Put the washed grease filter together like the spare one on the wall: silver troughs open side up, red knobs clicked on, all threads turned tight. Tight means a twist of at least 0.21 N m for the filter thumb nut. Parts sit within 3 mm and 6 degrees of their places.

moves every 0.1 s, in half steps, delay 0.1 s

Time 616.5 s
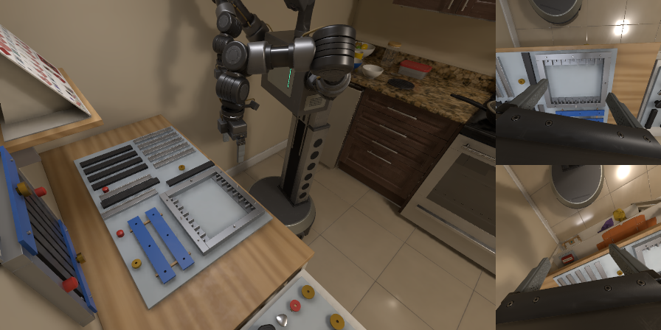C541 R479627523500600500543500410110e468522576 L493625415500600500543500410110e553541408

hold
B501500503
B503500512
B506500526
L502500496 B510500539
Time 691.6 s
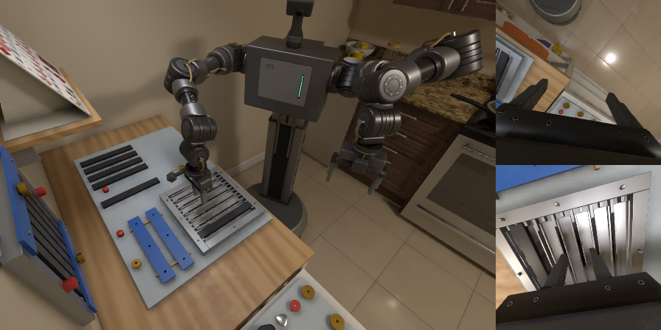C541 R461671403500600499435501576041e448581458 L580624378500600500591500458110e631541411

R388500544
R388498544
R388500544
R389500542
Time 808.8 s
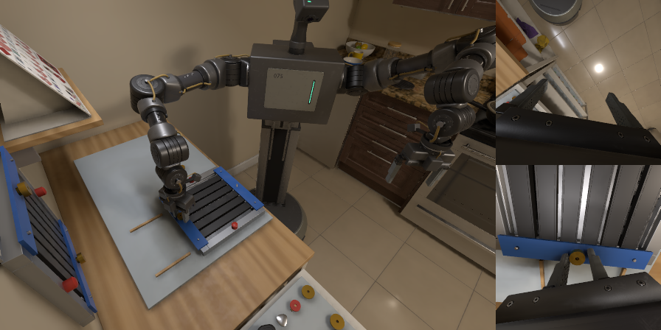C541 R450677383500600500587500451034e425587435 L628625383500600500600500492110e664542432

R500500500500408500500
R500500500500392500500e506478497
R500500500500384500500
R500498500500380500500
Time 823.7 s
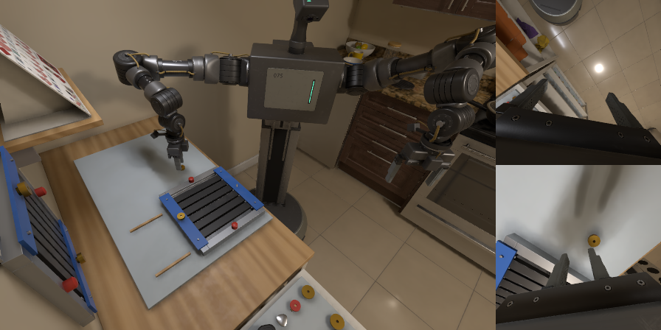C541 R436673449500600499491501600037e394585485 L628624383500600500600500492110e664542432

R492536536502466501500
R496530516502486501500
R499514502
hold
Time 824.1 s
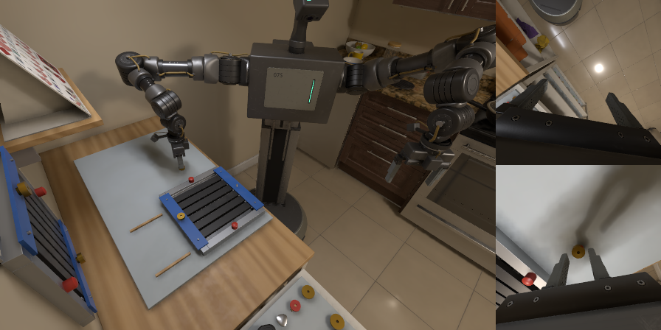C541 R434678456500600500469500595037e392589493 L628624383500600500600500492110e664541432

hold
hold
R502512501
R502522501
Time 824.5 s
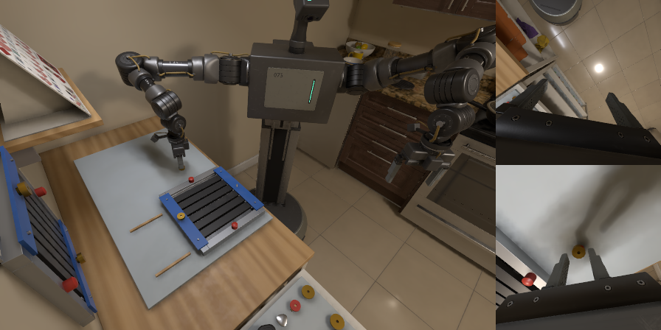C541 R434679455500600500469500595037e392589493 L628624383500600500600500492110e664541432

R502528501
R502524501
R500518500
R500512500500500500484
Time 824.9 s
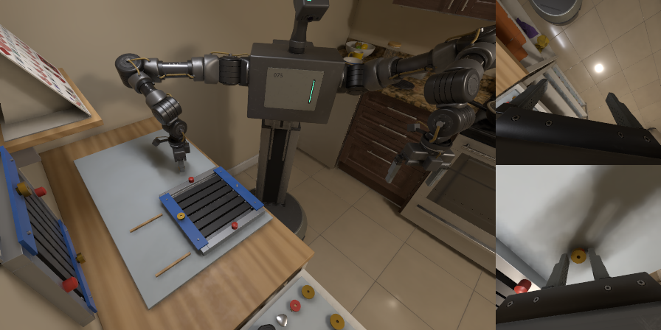C541 R435684456500600500469500595037e393590491 L628625383500600500600500492110e664541432

hold
hold
hold
hold
hold
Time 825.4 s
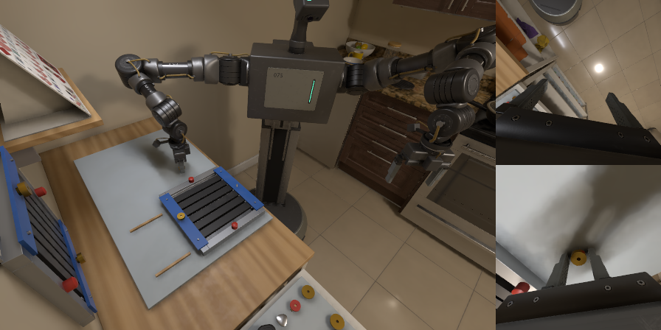C541 R435685456500600500469500595037e393591490 L628624383500600500600500492110e664541432

hold
hold
R500496500
R500482500
R503462499500496500490
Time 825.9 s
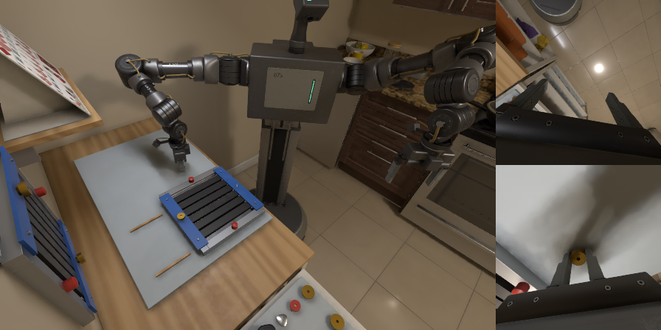C541 R435685456500600500469500595027e393591490 L628624383500600500600500492110e664541432

R508444493500486500500
R518436484500472500500
R530448471500452500500
R541466458501434498500
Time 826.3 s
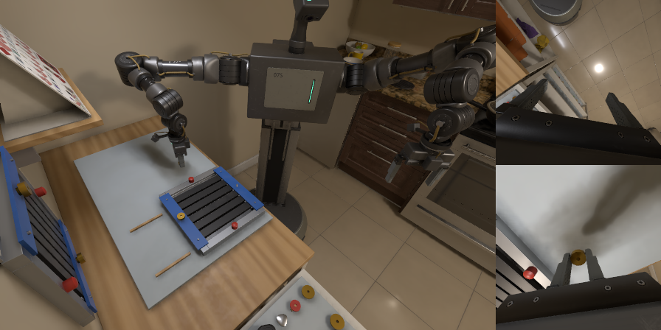C541 R436677455500600500463500593027e393588491 L628624383500600500600500492110e664541432

R549484451501422498500
R554494450500416500500e532472408
R557498449500412500500
R557500454500412500500
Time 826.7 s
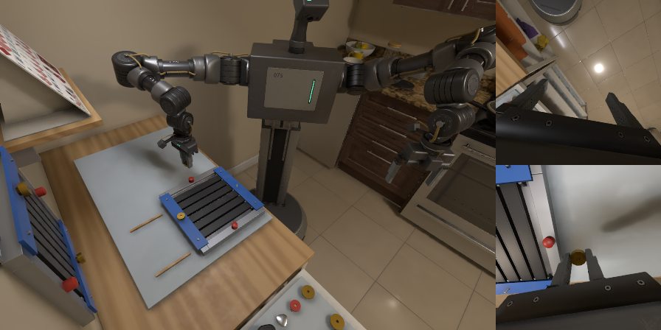C541 R444670446500600500425500566027e397582475 L628625383500600500600500492110e664541432

R560500457500410500500
R558500461498412499500e544488426
R558500463499410497500e549488431
R559498466501410498500
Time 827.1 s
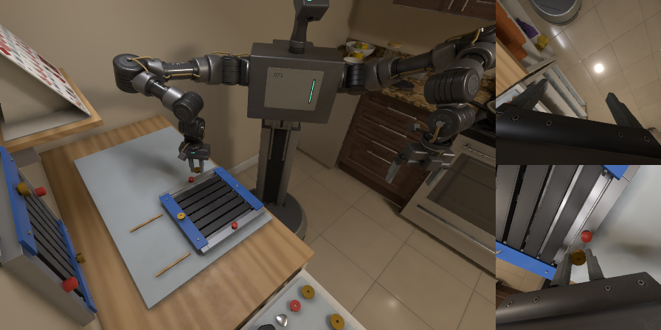C541 R457671436500600500400500502027e406579457 L628625383500600500600500492110e664541432

R561498472500412500500
R563498472498412499500
R564500478498412499500
R565500481500410500500e558494443
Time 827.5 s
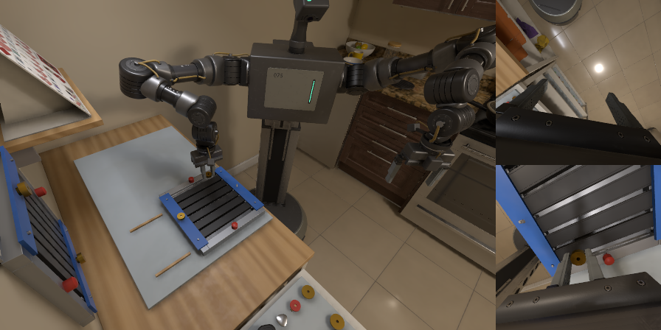C541 R470670430500600500418500442027e416578444 L628624383500600500600500492110e664541432

R566500483500410500500e562492445
R567498486500410500500e562492449
R567498489500412500500e560496453
R566500492500414500500e562500456
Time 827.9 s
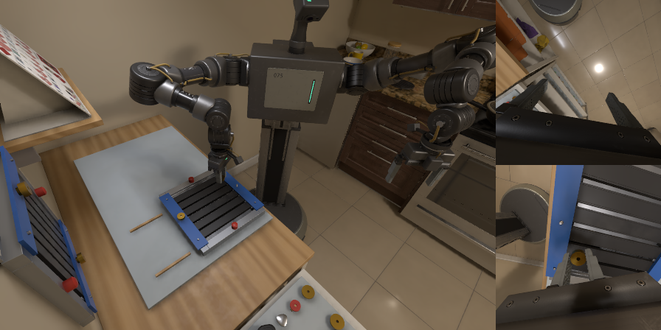C541 R482671427500600500461500408027e429577433 L628624383500600500600500492110e664541432

R557502495501424498500e558500465
R548504496501440498500
R530508498500460500500
R516514500498478499500
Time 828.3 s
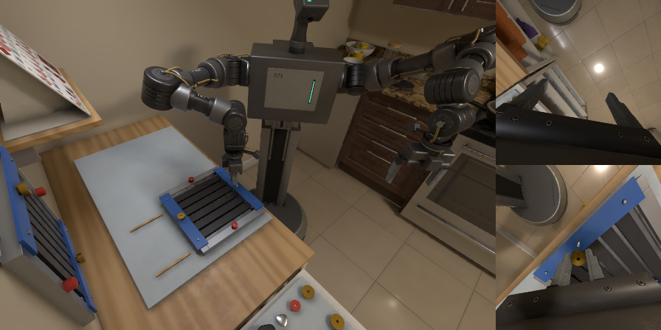C541 R495671425500600500521500402027e440577425 L628624383500600500600500492110e664541432

R504510500
R502504501500498500500
R500500500
hold
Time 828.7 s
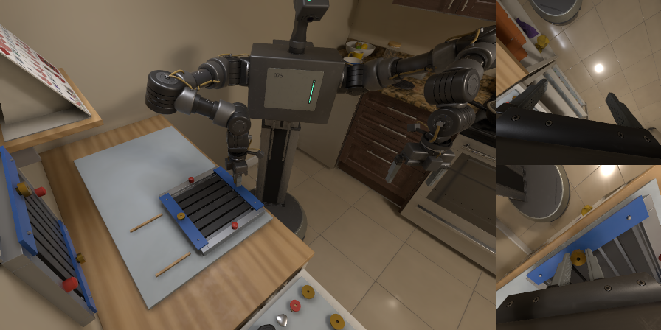C541 R497673425500600500531500405027e442579424 L628624383500600500600500492110e664542432

hold
R500502500
R498506499
R500508500
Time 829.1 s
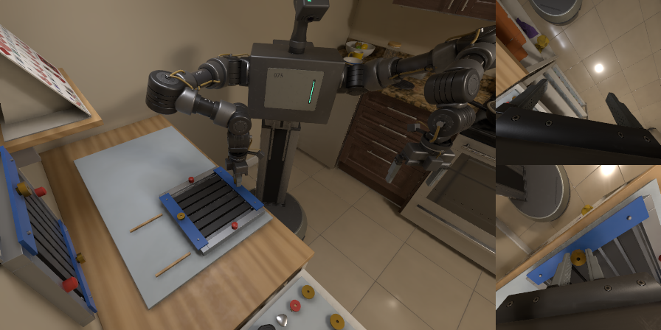C541 R497673425500600500531500405027e443579424 L628625383500600500600500492110e664542432

R500510500
R500514500
R499516502
hold
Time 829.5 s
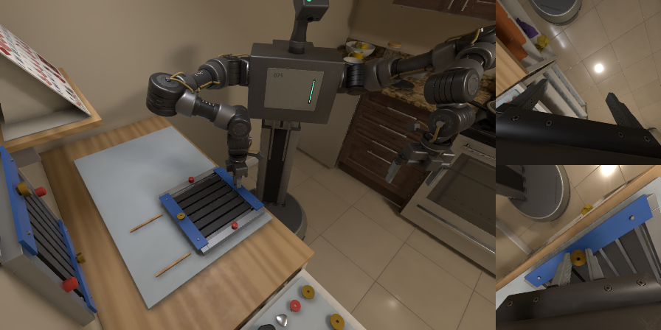C541 R497675425500600500531500405027e443581423 L628624383500600500600500492110e664542432

R500504500
hold
hold
R500500500500534500500
R500500500500570500500
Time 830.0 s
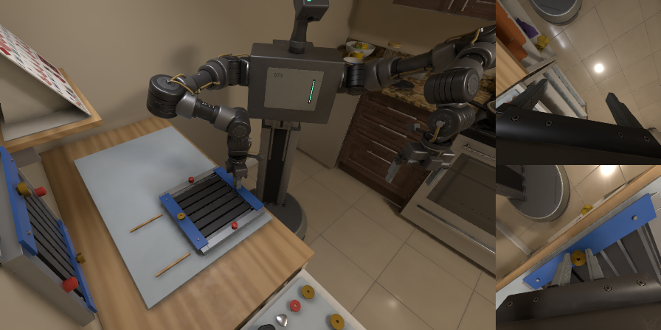C541 R497676425500600500531500405026e443582423 L628624383500600500600500492110e664542432

R500500500500602500500
R501500498500616500500e503500499
R501500498500626500500
R501500498500628500500
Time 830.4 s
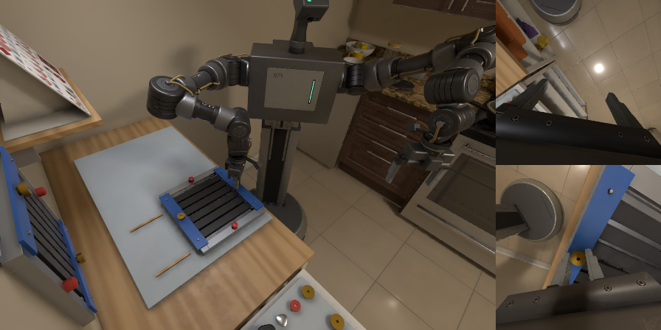C541 R497676425500600500480500402026e442582423 L628625383500600500600500492110e664542432

R499500497500628500500e497502501
R499502497500626500500
R499500497500628500500
R498500499498626499500e499498502
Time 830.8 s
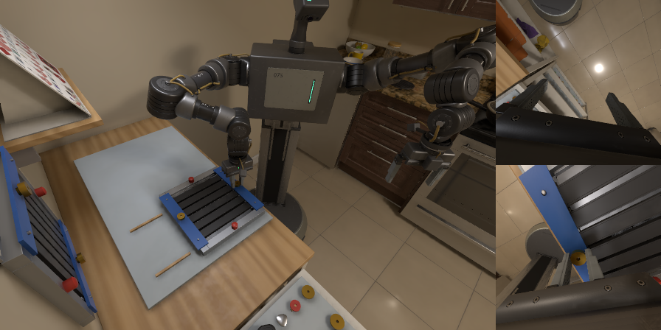C541 R497677425500600500407500464026e442583423 L628624383500600500600500492110e664541432

R498500499498626499500
R498500499500628500500
R498500499500628500500e507486499
R498500499500626500500e510474499
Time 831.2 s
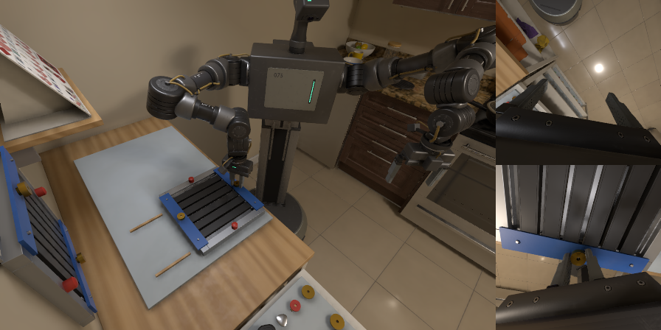C541 R497677425500600500408500539026e442583423 L628625383500600500600500492110e664541432

R498500499500626500500
R498500499500628500500
R498500499500628500500
R498500499500628500500e500498500
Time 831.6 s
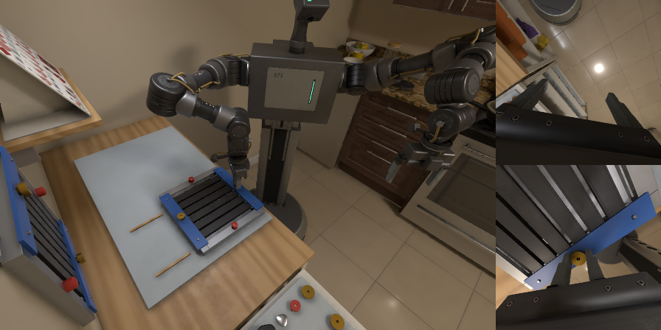C541 R497677425500600500472500596026e443581423 L628625383500600500600500492110e664542432

R497500501500626500500
R497500501500624500500
R497500501500606500500
R497500501500580500500
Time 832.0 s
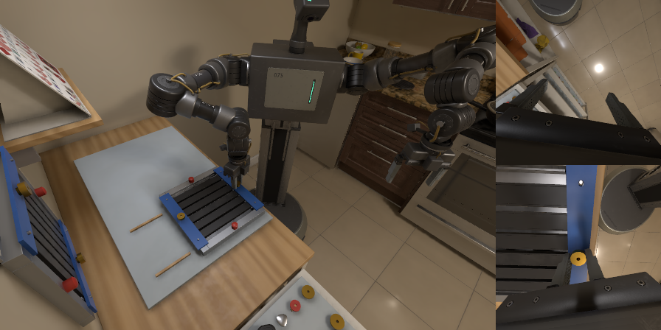C541 R497677425500600500565500576026e442581423 L628625383500600500600500492110e664541432

R497500501500544500500
R497500501500518500500
hold
hold
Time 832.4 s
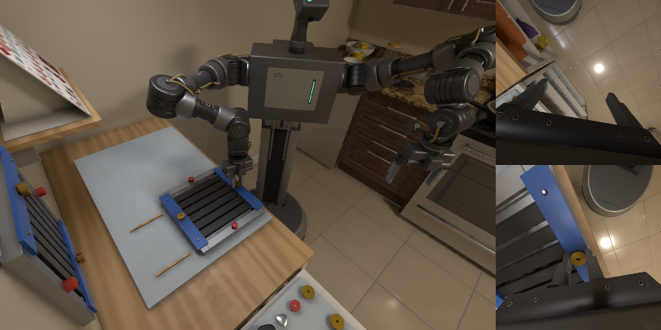C541 R497677425500600500589500546026e442582423 L628625383500600500600500492110e664541432

R497500501500498500510
R497500501500498500508e504492500
hold
hold
hold
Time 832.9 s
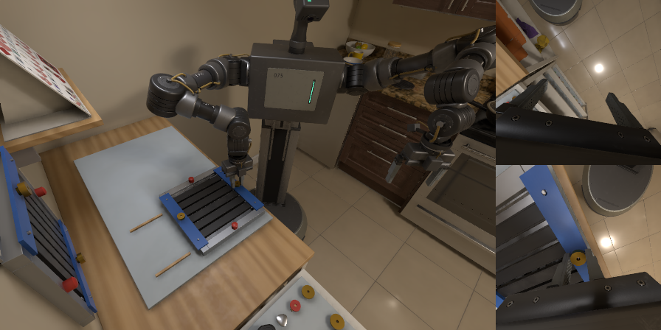C541 R497677425500600500589500546026e443581423 L628625383500600500600500492110e664542432

hold
R500500500500494500500
R502500501500468500500
R502500501500436500500
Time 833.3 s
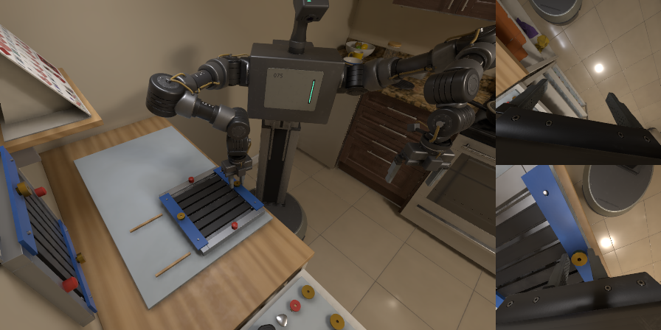C541 R497677425500600500588500547034e443581423 L628624383500600500600500492110e664542432

R500500500500406500500
R500500500500392500500e503494499
R500500500500384500500
R501498498500382500500
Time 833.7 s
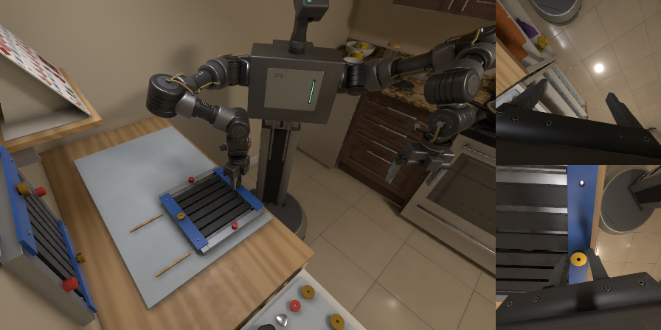C541 R497677425500600500548500588034e443581423 L628624383500600500600500492110e664542432

R501500498500382500500
R500498500500380500500
R500500500500380500500e503494499
R500498500500382500500
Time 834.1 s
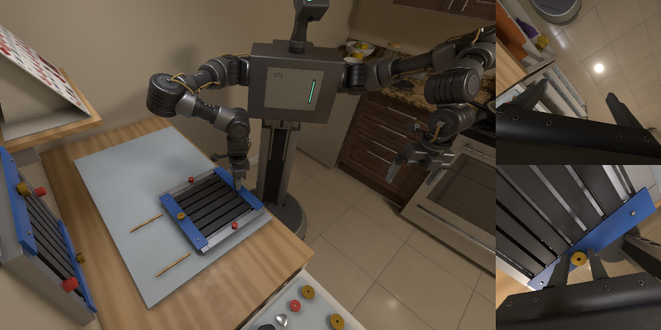C541 R497677425500600500468500595034e443581423 L628625383500600500600500492110e664541432

R500500500500382500500
R500500500500382500500
R500500500500380500500e503494499
R500500500498380499500
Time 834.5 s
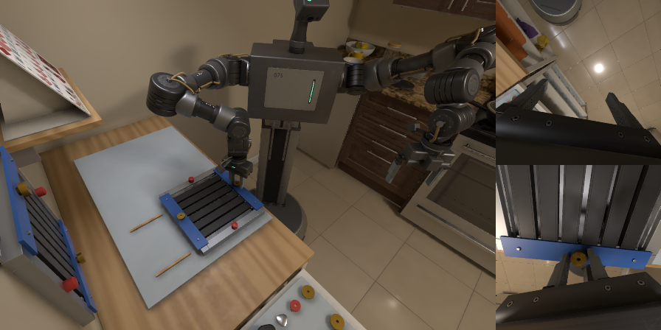C541 R497677425500600500408500540034e443580423 L628625383500600500600500492110e664541432

R500500500498380499500
R500498500500380500500
R500498500500382500500e507494499
R500500500500382500500
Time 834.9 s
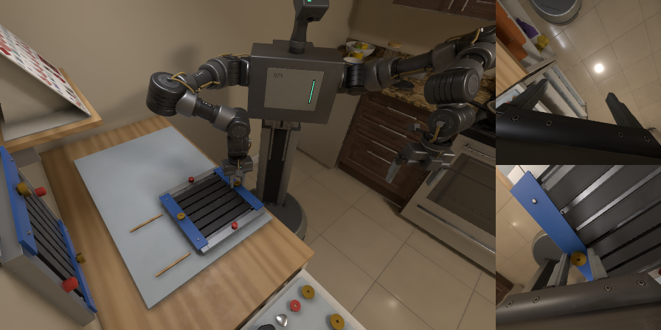C541 R497676425500600500409500459034e443580423 L628624383500600500600500492110e664542432

R500500500500382500500
R500500500500382500500
R499500502500382500500e503494499
R499500502500382500500
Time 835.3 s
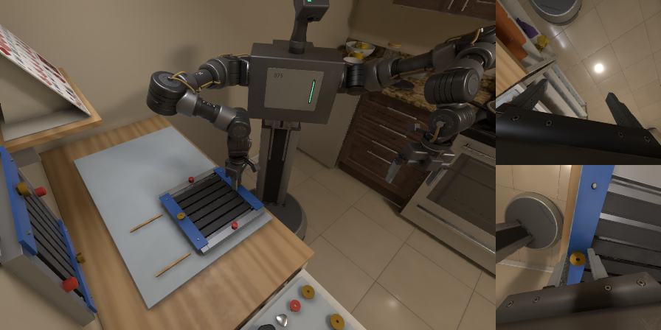C541 R497676425500600500459500409034e444579423 L628625383500600500600500492110e664542432

R500500500500382500500
R500500500500382500500
R500500500500380500500e500496500
R500500500500384500500
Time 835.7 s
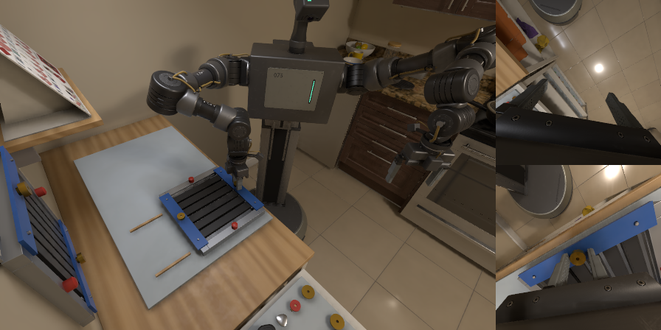C541 R497677425500600500549500413034e444579423 L628625383500600500600500492110e664541432

R500500500500402500500
R500500500500426500486
R500500500500458500500
hold
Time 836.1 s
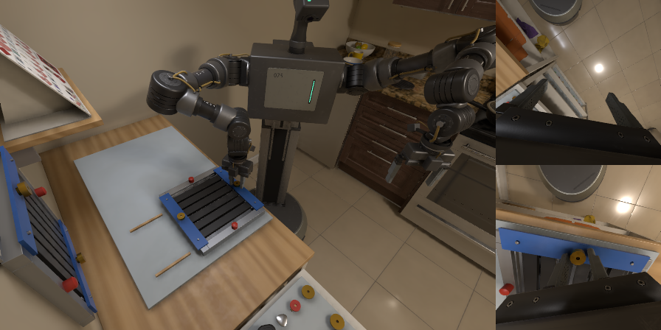C541 R497677425500600500593500464034e444579423 L628625383500600500600500492110e664542432

hold
R500500500500506500500
R500500500500532500500e500494500
R500500500500564500490
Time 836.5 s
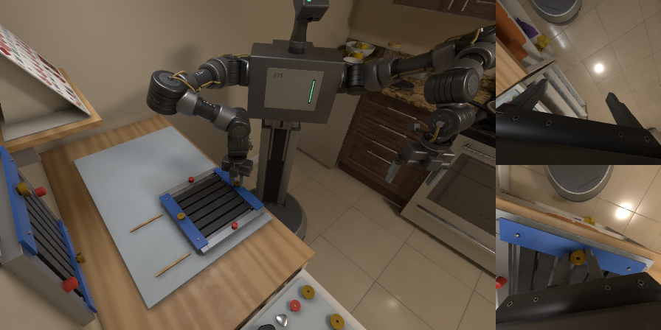C541 R497677425500600500595500469027e444579423 L628624383500600500600500492110e664542432

R500500500500594500500
R502500501500610500500
R502500501500618500500e498500499
R502500501500618500500
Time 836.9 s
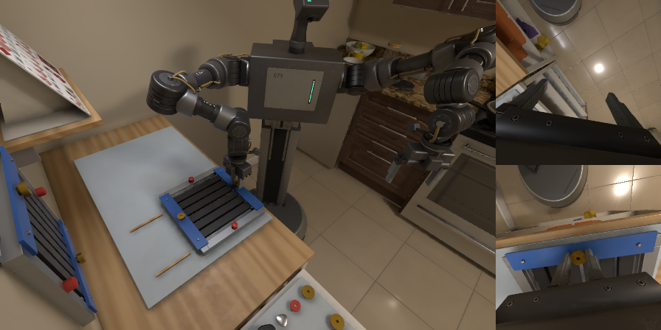C541 R497677425500600500562500422026e444579423 L628624383500600500600500492110e664542432

R503500499500618500500
R503500499500618500500e500500500
R503500499498618499500
R501500498498620499500
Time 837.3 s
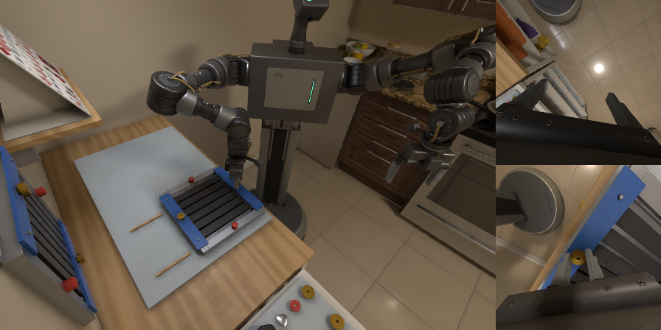C541 R497677425500600500485500401026e444579423 L628624383500600500600500492110e664542432

R502500496498620499500
R502500496500620500500e503500499
R502500496498620499500
R502500496498618499500
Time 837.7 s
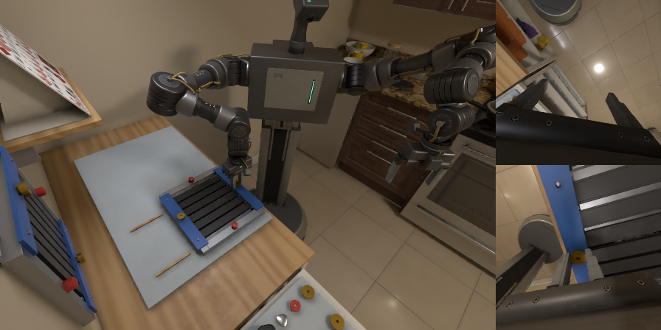C541 R497677425500600501417500445026e443580423 L628624383500600500600500492110e664542432

R500500496500618500500
R500500496500620500500e497498501
R500500496499620502500
R500500496499620502500
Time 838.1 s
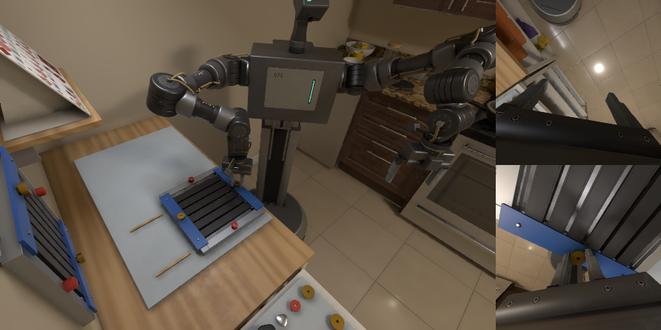C541 R497677425500600501401500513026e443580423 L628624383500600500600500492110e664542432

R499500497499618502500
R497500496499618502500e503498499
R497500496500618500500
R497500496500620500500
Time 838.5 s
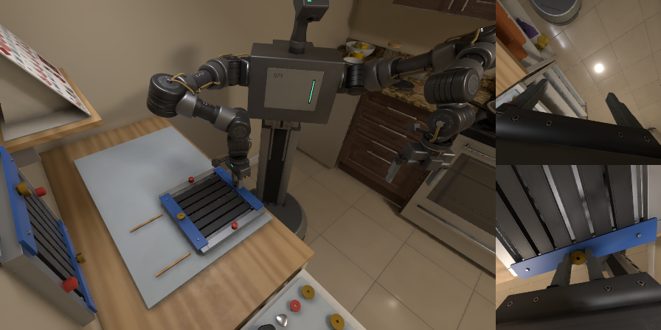C541 R497677425500600500452500588026e443581423 L628624383500600500600500492110e664542432

R497500496499620502500e498500499
R496500498499618502500
R498500499499620502500
R498500499500616500500e497498501
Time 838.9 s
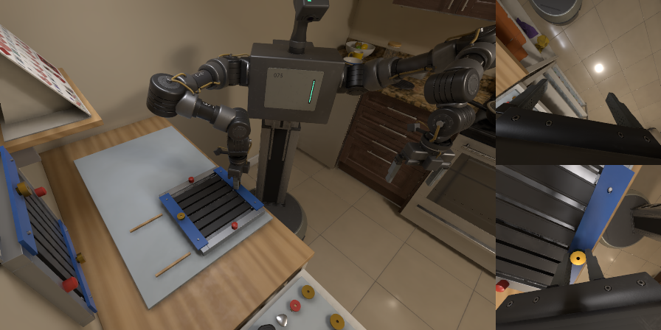C541 R497677425500600500522500598026e443581423 L628624383500600500600500492110e664542432

R498500499500598500500
R498500499500574500500
R498500499500542500500
R498500499500518500500
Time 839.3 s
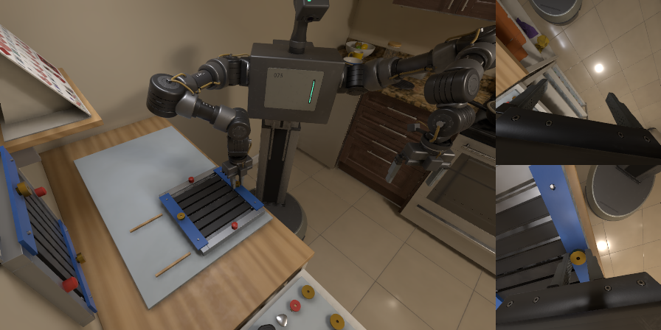C541 R497677425500600500585500553026e443581423 L628624383500600500600500492110e664542432

hold
hold
R498500499500498500510
R498500499500500500508
hold
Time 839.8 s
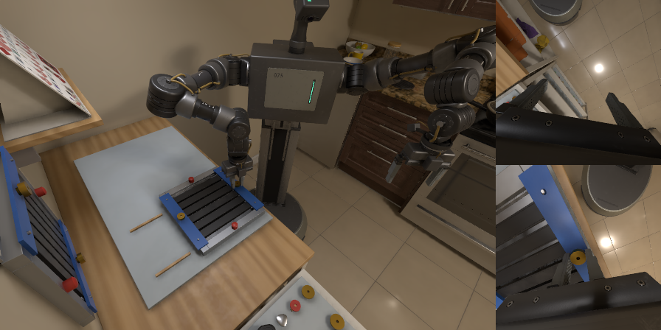C541 R497677425500600500589500546026e443581423 L628624383500600500600500492110e664542432

hold
R499500502500494500500
R501498503500466500500
R502498501500434500500
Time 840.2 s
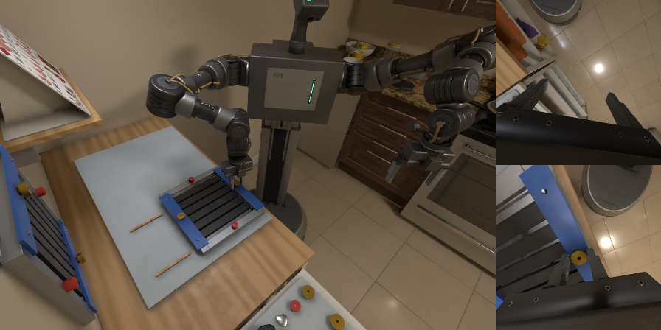C541 R497677425500600500589500547034e442581423 L628625383500600500600500492110e664542432

R500500500500406500500e503494499
R500502500500392500500
R500500500500384500500
R502500501500380500500
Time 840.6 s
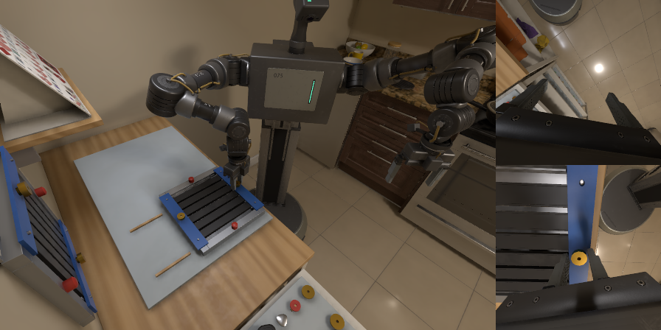C541 R497677425500600500557500582034e443581423 L628625383500600500600500492110e664542432

R500500500500380500500e503498499
R500500500500382500500
R500498500500382500500
R500498500498382499500e504492500
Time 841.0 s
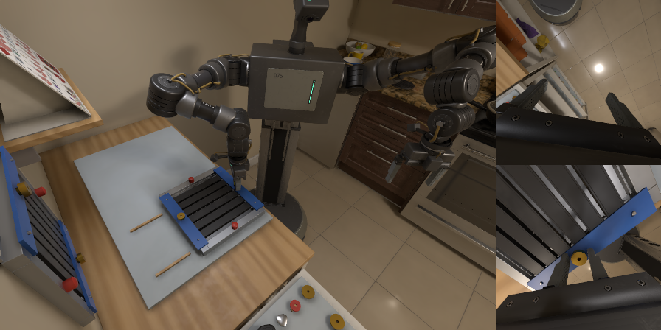C541 R497677425500600500467500595034e443581423 L628625383500600500600500492110e664542432

R499500502498380499500
R500500500500382500500
R500500500500382500500
R500500500500382500500
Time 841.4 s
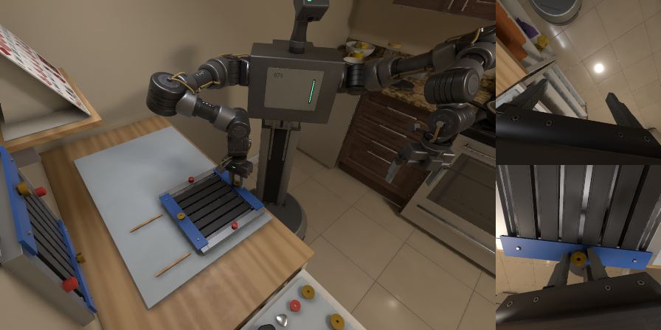C541 R497677425500600500408500540034e443580423 L628624383500600500600500492110e664541432

R499500502500380500500e500494500
R500500500500382500500
R500498500500382500500
R500500500500382500500
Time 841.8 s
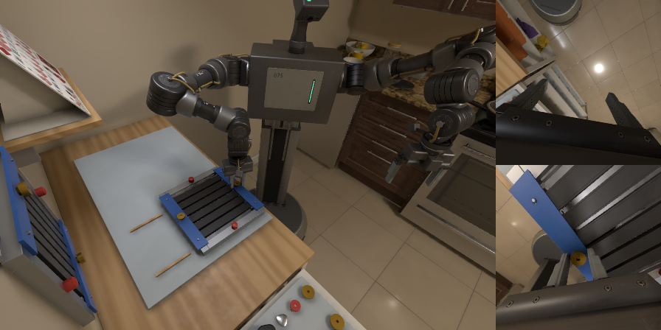C541 R497677425500600500405500469034e444579423 L628625383500600500600500492110e664542432

R500500500500380500500e503494499
R500500500500380500500
R500498500500382500500
R499500502500382500500
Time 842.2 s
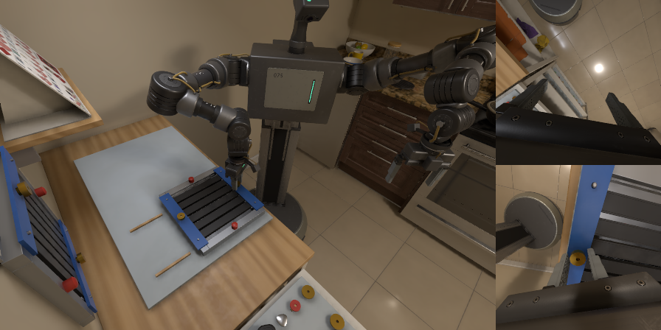C541 R497677425500600500469500405034e444579423 L628624383500600500600500492110e664542432

R500500500500380500500e500496500
R500500500500382500500
R500500500500382500500
R499500502500384500500e497496501
